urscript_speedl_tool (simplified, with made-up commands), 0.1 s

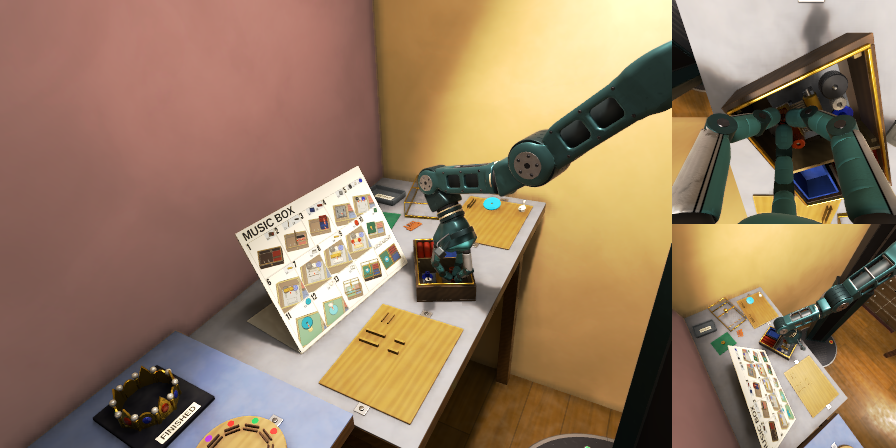R 221 691 937, 1 100 1, -46 0 89, 8, tips 0 -13 151, 10 6 151, -10 6 151. Base. Camera 734, -5 48 87, 99 10 0

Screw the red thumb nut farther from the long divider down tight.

speedl(in_tool([-0.005, -0.002, 0.001, -0.02, -0.04, 2.03]), a=5)
rq_move(255)
set_thumb([0.000, 0.000, 0.000])
set_index([0.000, 0.000, 0.000])
set_middle([0.000, 0.000, 0.000])
set_base([0.000, 0.000, 0.00])
